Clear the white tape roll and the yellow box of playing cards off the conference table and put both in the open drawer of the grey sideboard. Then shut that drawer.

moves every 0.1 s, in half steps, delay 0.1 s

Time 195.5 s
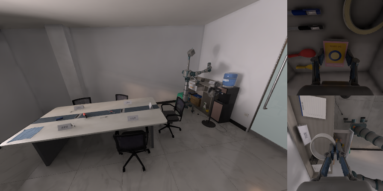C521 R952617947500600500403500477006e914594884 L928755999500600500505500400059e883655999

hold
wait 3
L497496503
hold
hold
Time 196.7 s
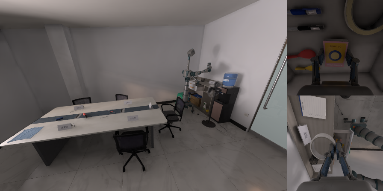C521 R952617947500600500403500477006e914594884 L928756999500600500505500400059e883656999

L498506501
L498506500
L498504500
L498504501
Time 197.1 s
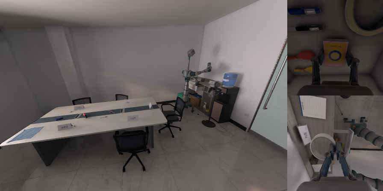C521 R952617947500600500403500477006e914594884 L928758999500600500505500400059e883657999

L498506501
L498506501
L498504501
L498496501
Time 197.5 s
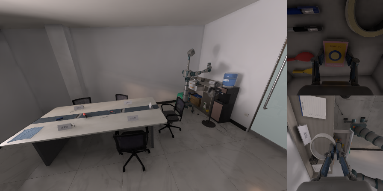C521 R952617947500600500403500477006e914594884 L928759999500600500505500400059e882658999

hold
hold
hold
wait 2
L498496501500500500514
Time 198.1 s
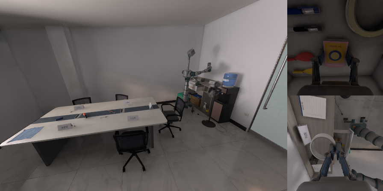C521 R952617947500600500403500477006e914594884 L928759999500600500505500400059e882658999

hold
hold
hold
hold
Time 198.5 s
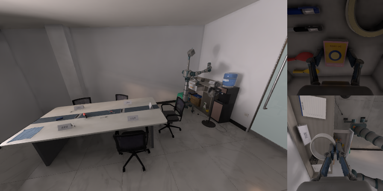C521 R952617947500600500403500477006e914594884 L928759999500600500505500400073e882658999

L498480501
L498456501
L498428500
L498408500
L498396501e509438529
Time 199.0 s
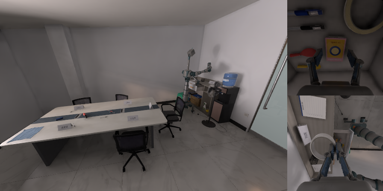C521 R952617947500600500403500477006e914594884 L928748999501600500505500400073e883650999

L498390501e507434529
L498388500e504438526
L498388500e503440521
L498390500e502442517
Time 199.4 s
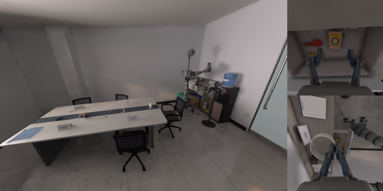C521 R952617947500600500403500477006e914594884 L928728999501600500505500400073e884640999

L498398500e498448516
L498410501e500456508
L498424501e498462508
L498448500e499476504
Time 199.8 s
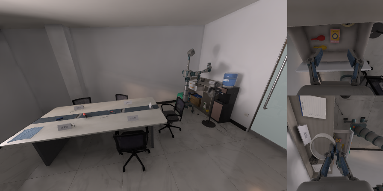C521 R952617947500600500403500477006e914594884 L928705999501600500505500400073e883626999

Le503490497
hold
hold
R495500503 L493498502
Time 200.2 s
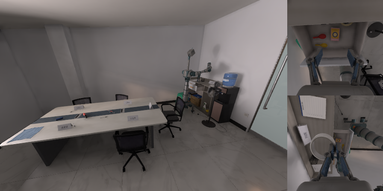C521 R952617947500600500403500477006e914594884 L928701999500600500505500400073e883624999

R487512509500502500500e500498502 L477498509
R479530518e497494497 L460498519
R469550527500504500500e495492495 L437500532
R462566536500506500500e500504498 L418502540
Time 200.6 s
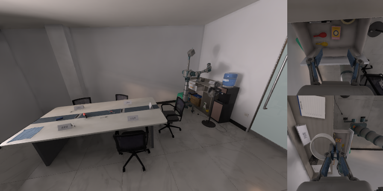C521 R951620948500600500402500478006e914593884 L924701999500600501505501400073e881624999

R457576541500508500500e509522504 L405504545
R454582544500508500500e514530510 L402506548500500502500
R454586544502508500500e515532514 L400506547
R455586542502508500500 L398506547500498500500
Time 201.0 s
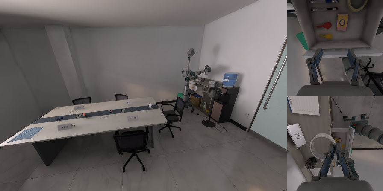C521 R943637956500600499401500483006e915596884 L905702999501600500505500400073e871623999

R455586542500508500500 L400504547501496494500
R455586542500508500500 L400508547503496488500
R455586542502508500500e520552530 L406524547502494484500
R455584540502508500500e518550535 L422546543502492484500
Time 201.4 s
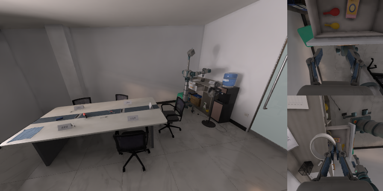C521 R933659967500600499401500490006e919606890 L882705999508600501508500400073e849627999

R455584540500508500500 L450568529502494484500
R457586541500508498500 L475582517502494484500
R459586539502508499500 L496580507501494486500
R461588534502508500500 L507568504503496488500e511536488
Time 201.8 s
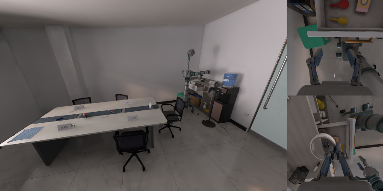C521 R923678977500600499400500496006e922615899 L873720999520598502513500401073e840637999

R465592526502508500500 L510550500502498492500
R472596520502508500500 L509532498501498494500
R483600510502506499500 L503516497
R493602504502506499500
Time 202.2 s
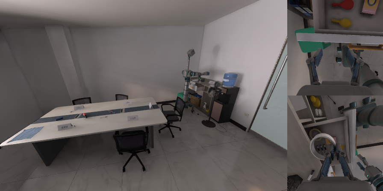C521 R917696982500600499400500501006e923624905 L875730999524597504515500401073e842641999

R498602500 L499498498
R499604496
R499604496e489556518
R499604496
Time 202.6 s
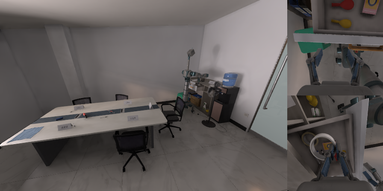C521 R917719983499600500400499504006e922638909 L875731999525597504515500401073e842642999

R500600498
R500594498
R499582496
R501568496
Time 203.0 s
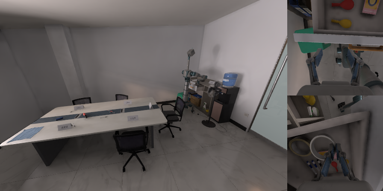C521 R917744983499600500400499504006e917653914 L875731999525597504515500401073e842642999

R501548496
R500532498
R499516498
hold
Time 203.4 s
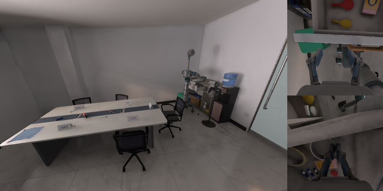C521 R917754983500600500400500504006e915657916 L875731999525597504515500401073e842642999

hold
hold
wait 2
R501496496
L499496496
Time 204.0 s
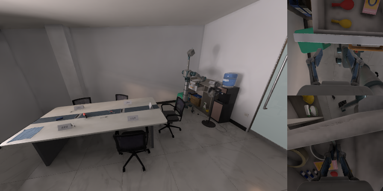C521 R917754983500600500400500504006e915658916 L875731999525597504515500401073e842642999

hold
L499498496
R499498498
hold
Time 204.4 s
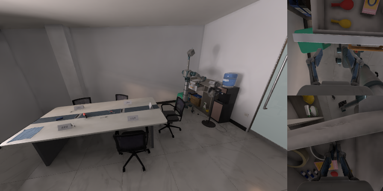C521 R917754983500600500400500504006e915658916 L875731999525597504515500401073e843642999

R499500498
R499502498
R499504498
R499506498
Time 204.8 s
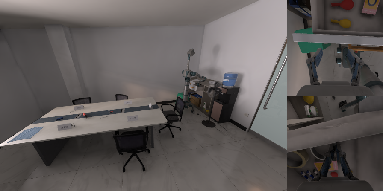C521 R917755983500600500400500504006e915658916 L875731999525597504515500401073e843642999

R499506498
R499506498
R499506498
R499506498
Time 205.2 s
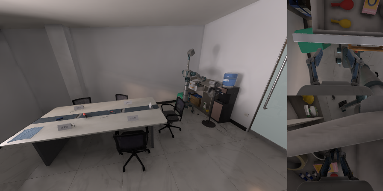C521 R917757983500600500400500504006e914659916 L875731999525597504515500401073e843642999

R498504500
R498504500
R499506498
R499498498500500500500
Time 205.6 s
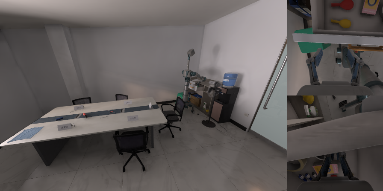C521 R917758983501600500400501504006e914660917 L875731999525597504515500401073e843642999

hold
hold
hold
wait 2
R499498498500500500516
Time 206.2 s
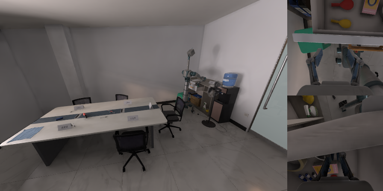C521 R917758983500600500400500504006e914660917 L875731999525597504515500401073e843642999

hold
R499496498
hold
hold
